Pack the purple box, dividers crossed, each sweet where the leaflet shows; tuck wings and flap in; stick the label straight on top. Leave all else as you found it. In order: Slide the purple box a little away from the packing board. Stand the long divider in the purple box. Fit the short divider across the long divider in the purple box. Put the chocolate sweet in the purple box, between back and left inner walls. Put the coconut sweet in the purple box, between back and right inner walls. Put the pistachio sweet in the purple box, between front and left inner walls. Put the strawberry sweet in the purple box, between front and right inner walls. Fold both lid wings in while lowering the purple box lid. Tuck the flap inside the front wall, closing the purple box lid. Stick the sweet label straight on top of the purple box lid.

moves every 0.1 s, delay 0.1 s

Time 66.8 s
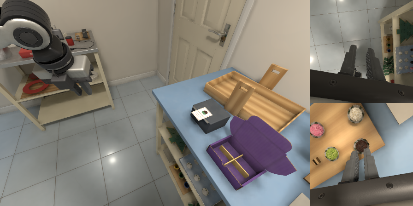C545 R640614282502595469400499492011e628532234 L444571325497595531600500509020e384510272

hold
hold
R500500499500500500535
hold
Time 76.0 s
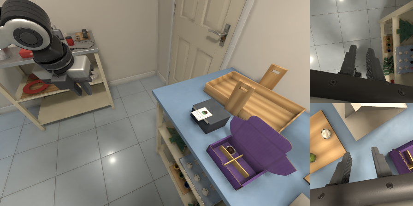C545 R613594275502595469400499493038e629531224 L444571325498595531600500509020e384510272

R549533489500526499500
R545532482500523499500
R540531477501520499500
R533526478501515499500
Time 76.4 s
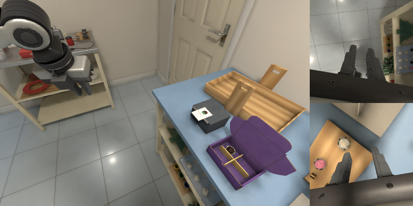C545 R633607270490595470405499531038e629533219 L444571325497595531600500509020e384510272

R523518484500510499500
R513510491500506499500
hold
R501501499
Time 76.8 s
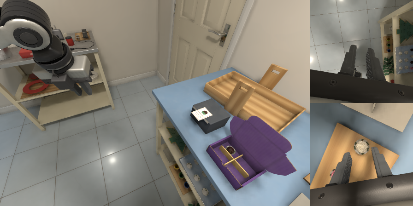C545 R642614264486595472410500544038e629534216 L444571325497595531600500509020e384510272

hold
hold
R499507499500500500508
R498514498
R498519496
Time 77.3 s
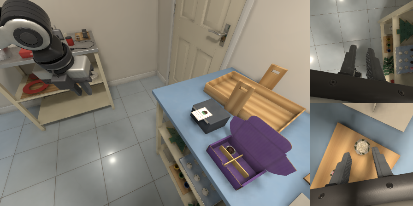C545 R642615264487595472410500544047e629534217 L444571325497595531600500509020e384510272

R498519495
R498517495
R498513497
R499508498
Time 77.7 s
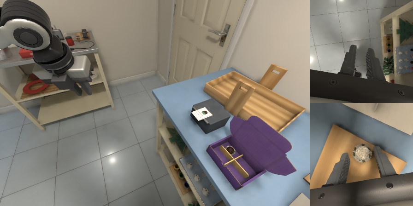C545 R641623262487595472410500544046e629534218 L444571325497595531600500509020e384510272

hold
hold
hold
R500500500500500500497
